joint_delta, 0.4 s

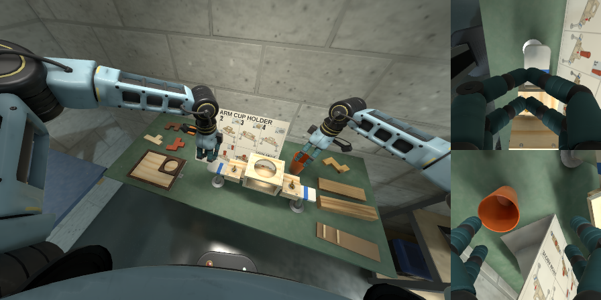R joints 77 53 -83 85 -94 82 68, 534 -289 203, 3 8 -100, -79 61 3, 94, tips 19 -55 131, 19 55 131, -19 55 131, -19 -55 131. L joints 114 29 -121 105 -73 68 54, 447 97 252, 0 0 -100, 98 -22 0, 0, tips 19 6 128, 19 -4 126, -19 -6 127, -19 6 126. Torso joints 863. Base. Camera 130 7 696, 62 7 -79, 11 -99 0

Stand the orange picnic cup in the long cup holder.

R497414483345476499470501t500500500i500500500m500500500r500500500 Lt500497498i500504497m500504497r500496497 B500500500
